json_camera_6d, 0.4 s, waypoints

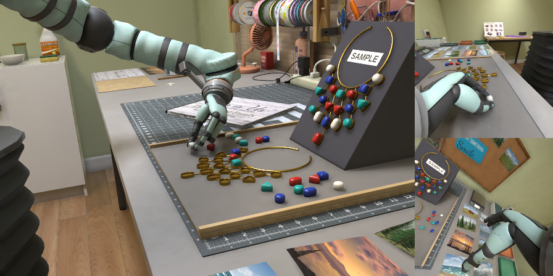R 20 -175 417, 7 95 30, 99 -4 -11, 81, tips 13 -10 103, 18 89 104, 3 90 105. L -25 11 819, -54 83 -10, -50 -23 83, 3, tips 13 -28 105, 13 -51 106, 5 -36 58. Camera 286, -7 -95 -30
{"right": {"position": [0.020, -0.175, 0.417], "rotation": [0.096, -0.306, 0.947, 0.993, -0.037, -0.113], "gripper": 0.081, "thumb": [0.013, -0.010, 0.103], "index": [0.018, 0.089, 0.104], "middle": [0.003, 0.090, 0.105]}, "left": {"position": [-0.025, 0.011, 0.819], "rotation": [-0.671, -0.504, -0.544, -0.503, -0.229, 0.833], "gripper": 0.003, "thumb": [0.013, -0.028, 0.105], "index": [0.013, -0.051, 0.106], "middle": [0.005, -0.036, 0.058]}}

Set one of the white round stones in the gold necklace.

{"right": {"position": [0.020, -0.175, 0.417], "rotation": [0.096, -0.307, 0.947, 0.993, -0.038, -0.113], "gripper": 0.081, "thumb": [0.013, -0.010, 0.103], "index": [0.018, 0.089, 0.104], "middle": [0.003, 0.090, 0.105]}, "left": {"position": [-0.026, 0.007, 0.818], "rotation": [-0.772, -0.309, -0.556, -0.510, -0.222, 0.831], "gripper": 0.001, "thumb": [0.014, -0.032, 0.103], "index": [0.014, -0.046, 0.104], "middle": [0.005, -0.036, 0.058]}}
